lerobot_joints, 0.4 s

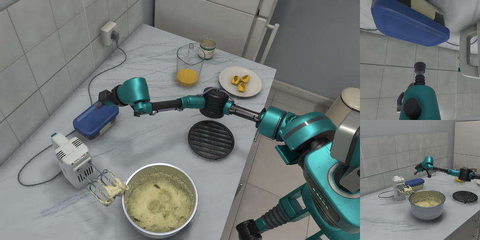R joints 99 55 -54 68 40 -67 22, 634 -540 143, 65 -41 -64, 31 91 -26, 40. Torso joints 399. Camera 676 140 892, -30 -56 -77, -93 36 10
{"j1.pos": 98.8, "j2.pos": 55.0, "j3.pos": -54.5, "j4.pos": 68.4, "j5.pos": 40.4, "j6.pos": -67.5, "j7.pos": 22.0, "grip.pos": 100, "t1.pos": 399.2}

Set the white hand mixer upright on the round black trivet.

{"j1.pos": 96.8, "j2.pos": 55.7, "j3.pos": -57.5, "j4.pos": 66.9, "j5.pos": 34.1, "j6.pos": -51.4, "j7.pos": 9.4, "grip.pos": 100, "t1.pos": 399.2}
